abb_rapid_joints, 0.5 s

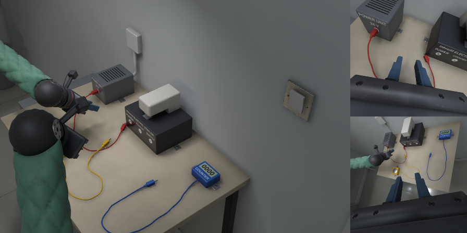R joints 72 30 -38 124 -95 89 42, 631 7 412, 25 68 -69, 72 -61 -33, 30. L joints 106 79 -118 130 -145 78 95, 680 503 105, 62 41 -67, 56 -83 0, 30. Torso joints 584. Camera 689 -754 1082, 18 75 -64, 97 -22 1
T_ROB_R: MoveAbsJ [71.8,30.3,-38.4,123.8,-94.5,88.7,42.0], vmax, fine, tool0;
T_ROB_R: g_MoveTo 30.0;
T_ROB_L: MoveAbsJ [105.8,79.1,-118.2,129.7,-145.3,78.0,95.3], vmax, fine, tool0;
T_ROB_L: g_MoveTo 29.9;
Set_torso [584.5];

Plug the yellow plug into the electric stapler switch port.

T_ROB_R: MoveAbsJ [79.9,19.1,-51.4,118.6,-100.6,97.6,63.8], vmax, fine, tool0;
T_ROB_L: MoveAbsJ [101.3,63.3,-116.7,129.5,-142.3,93.1,114.7], vmax, fine, tool0;
